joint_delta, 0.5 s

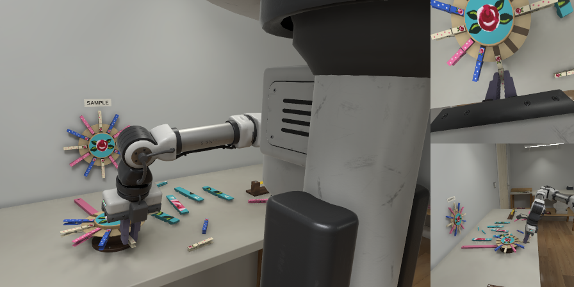R joints 50 99 -87 134 -98 83 83, 637 103 62, 30 1 -95, 2 -100 0, 9. Torso joints 617. Base. Camera 33 285 398, 81 -54 -20, -55 -83 2

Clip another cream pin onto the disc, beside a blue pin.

R493499495477492494485491 B500500500
